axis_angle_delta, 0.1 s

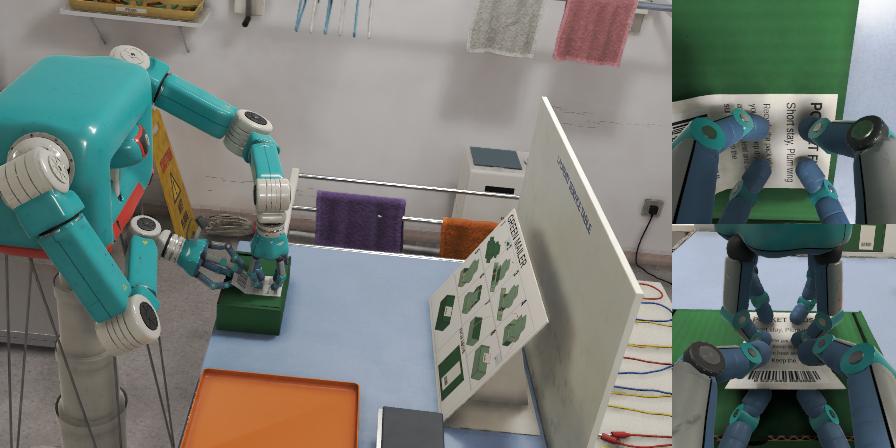R 352 -30 94, 95 0 -30, -21 -72 -66, 29, tips 0 -21 123, 21 0 124, 0 22 122, -21 0 123. L 424 -28 79, 1 1 -100, 71 71 1, 30, tips 0 22 123, 22 0 123, 0 -22 123, -21 0 123. Base. Camera 574 -1538 1087, -1 87 -49, 99 6 9

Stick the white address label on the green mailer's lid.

right position: -0.1 -0.1 -0.3; rotation: -0.08 0.81 -0.59 0.2; gripper: 3.5; index: 0.1 0.0 -0.1; middle: 0.0 0.6 0.1; ring: -0.2 0.0 0.0
left position: 0.0 0.2 -0.6; rotation: 0.92 0.28 0.27 0.4; gripper: 3.9; thumb: 0.0 0.0 0.0; index: 0.6 0.0 0.1; middle: 0.0 -0.9 0.2; ring: -0.3 0.0 0.1
